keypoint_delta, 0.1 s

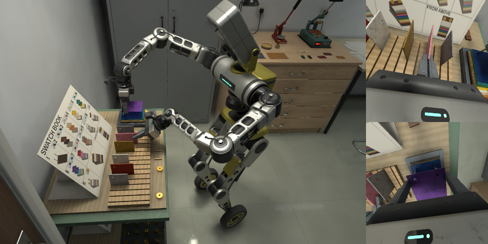R -253 799 1049, 0 100 0, -9 0 100, 89. L -181 837 857, -81 58 -8, -9 0 100, 2. Base. Camera 915, 3 65 76, 100 -5 0

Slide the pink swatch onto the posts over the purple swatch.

R493506500499500513501500485 L500493500500500496500500504 B500500500
